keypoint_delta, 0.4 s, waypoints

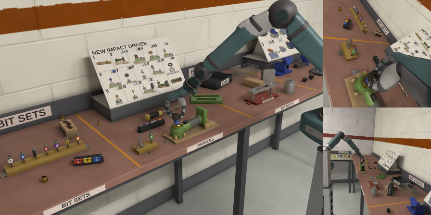R 39 575 1242, -1 100 -1, -91 -1 41, 33, tips 15 22 124, 21 70 125, 3 70 125. Base. Camera 690, -2 40 92, 100 4 0

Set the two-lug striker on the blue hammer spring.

R499508500488500506514500494t501512497i500491498m500495498 B500500500
